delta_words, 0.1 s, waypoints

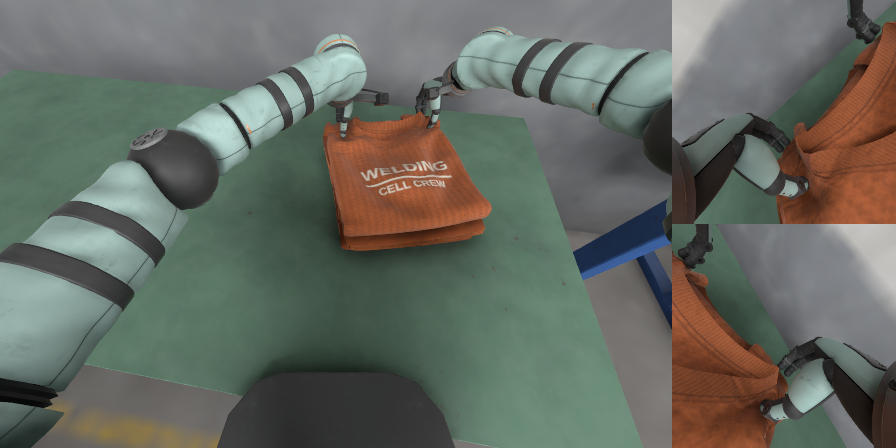R 215 389 550, 0 100 1, -20 -1 98, 44, tips 13 8 104, 18 64 105, 3 65 105. L 16 390 523, 0 100 0, 1 0 -100, 46, tips 12 -7 104, 18 -65 105, 3 -65 105. Base. Head 0 45. Camera 471, 0 85 53, 100 0 0

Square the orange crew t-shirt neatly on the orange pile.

R left 2 up 1 away 2 tipaway 0 open 8t500496500i500505500m500505500 L up 1 away 3 tipaway 0 open 8t501503500i500496500m500496500 B500500500 E500500
